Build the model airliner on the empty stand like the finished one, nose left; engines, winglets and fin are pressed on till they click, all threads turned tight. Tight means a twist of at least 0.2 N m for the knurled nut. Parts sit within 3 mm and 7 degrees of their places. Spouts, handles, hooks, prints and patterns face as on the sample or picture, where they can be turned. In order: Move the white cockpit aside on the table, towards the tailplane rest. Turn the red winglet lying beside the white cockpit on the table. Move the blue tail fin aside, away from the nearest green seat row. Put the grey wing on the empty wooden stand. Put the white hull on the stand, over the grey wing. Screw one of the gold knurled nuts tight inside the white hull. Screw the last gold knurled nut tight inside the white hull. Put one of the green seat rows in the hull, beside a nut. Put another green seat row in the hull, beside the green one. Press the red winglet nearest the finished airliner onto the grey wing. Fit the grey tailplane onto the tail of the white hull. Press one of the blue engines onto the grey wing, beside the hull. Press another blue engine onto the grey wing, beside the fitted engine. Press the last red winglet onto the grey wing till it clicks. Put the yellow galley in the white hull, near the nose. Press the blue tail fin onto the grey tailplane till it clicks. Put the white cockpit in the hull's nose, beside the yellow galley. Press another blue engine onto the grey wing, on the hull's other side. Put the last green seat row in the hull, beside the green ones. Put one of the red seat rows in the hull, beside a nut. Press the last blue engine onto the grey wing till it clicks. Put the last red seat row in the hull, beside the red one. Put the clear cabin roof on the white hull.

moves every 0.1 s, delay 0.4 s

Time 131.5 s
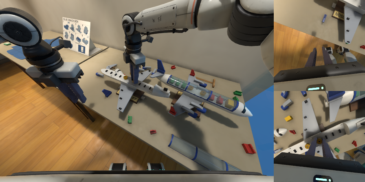C549 R491592346500600500523500403023e544508296 L432585308500600500600500497025e371513265 E500549

hold
hold
R500500500500500500510
R500500500500500500508
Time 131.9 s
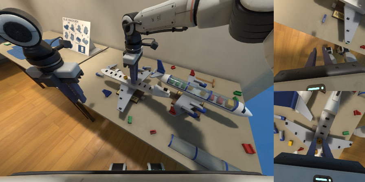C549 R491592346500600500463500407023e543506295 L432585308500600500600500497025e371513265 E500549

hold
hold
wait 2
R500500500500487500500
R500500500500464500500
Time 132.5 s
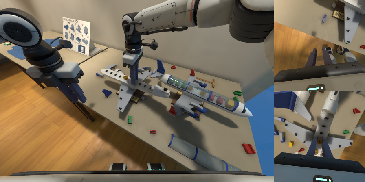C549 R491592346500600500463500407031e543506295 L432585308500600500600500497025e371513265 E500549

R500500500500449500500
R500500500500444500500
R500500500500443500500
R500500500500444500500
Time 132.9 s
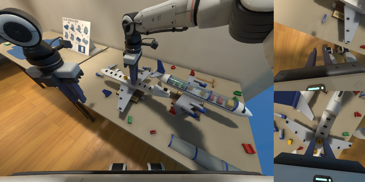C549 R491592346500600500488500401031e544508295 L432585308500600500600500497025e371513265 E500549

R500500500500444500500
R500500500500444500500
R500501500500443500500
R500500500500443500500
